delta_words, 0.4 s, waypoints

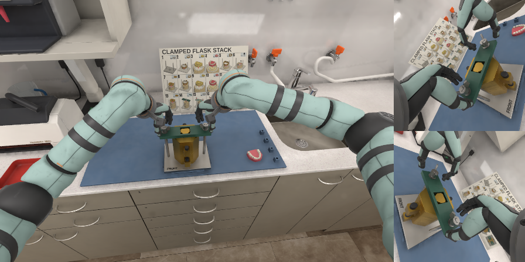R 32 408 454, 0 100 0, -56 0 83, 48, tips 13 10 104, 18 70 105, 4 70 105. L -103 408 438, 1 100 1, -37 1 -93, 47, tips 12 -10 105, 18 -69 106, 3 -70 105. Camera 581, 1 69 72, 100 -1 0

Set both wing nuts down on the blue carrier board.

R right 0 close 17t500511500i500489500m500489500 L right 0 close 16t500489500i500511500m500511500
